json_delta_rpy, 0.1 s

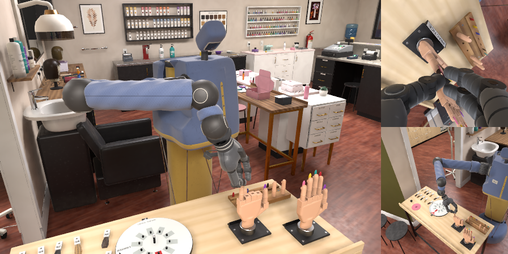R 716 -271 246, -6 50 -86, -61 67 43, 0, tips 0 -10 176, 15 8 178, -15 9 177. Base. Camera 1357 -831 767, -81 45 -36, 50 87 -2

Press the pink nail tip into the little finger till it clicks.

{"arm": {"grip": 0.05, "thumb": {"thumb_x": 0.0, "thumb_y": -5.0, "thumb_z": 0.1}, "index": {"index_x": 0.0, "index_y": 5.8, "index_z": -0.1}, "middle": {"middle_x": 0.0, "middle_y": 4.0, "middle_z": 0.0}}}
